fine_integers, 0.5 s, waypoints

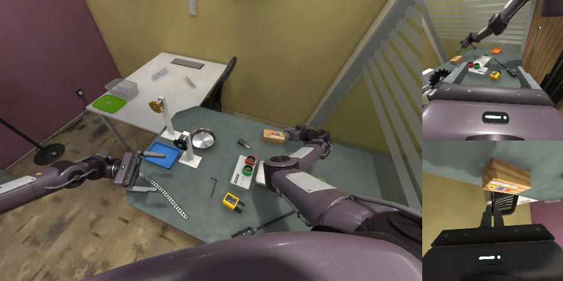R 613 -541 106, 81 7 -58, -10 99 -2, 5. L 406 113 263, -24 -97 -8, -97 24 -9, 110. Base. Head -11 52. Camera 131 -15 748, 60 -12 -79, -20 -98 0
61263,-54094,10620,-1235,21815,353,490,40600,11265,26288,10256,-14404,10655,11000,0,0,0,-2000,9021

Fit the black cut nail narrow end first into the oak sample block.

61403,-54076,9787,-1246,21815,358,12,40591,11256,26290,10252,-14413,10661,11000,-25,2,-1,-2021,9014
